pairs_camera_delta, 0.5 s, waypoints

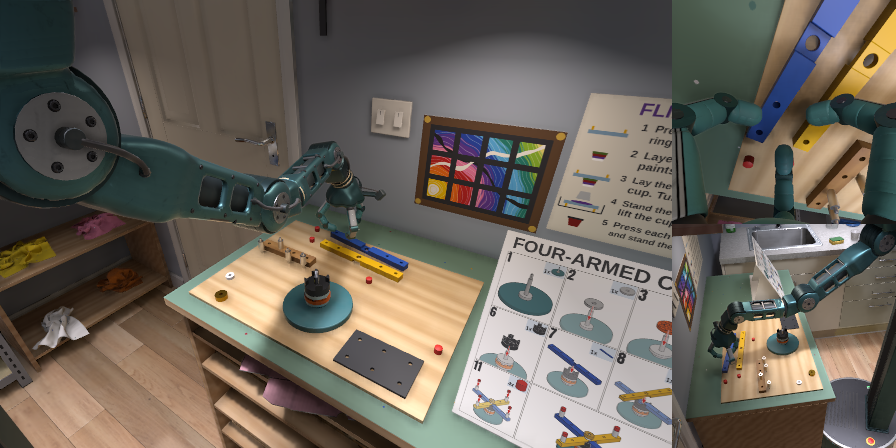R 24 23 964, 1 87 49, -67 37 -64, 44, tips 0 -30 137, 26 15 137, -26 15 136. Base. Camera 547, -1 -87 -50

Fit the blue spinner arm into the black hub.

position x=+1 y=+29 z=+20 rotation rx=+0.4 ry=+0.2 rz=-0.1 grip=-1 thumb thumb_x=+0 thumb_y=+0 thumb_z=+0 index index_x=+0 index_y=+0 index_z=+0 middle middle_x=+0 middle_y=+0 middle_z=+0 | base forward=+0 left=+0 turn_left=+0.0
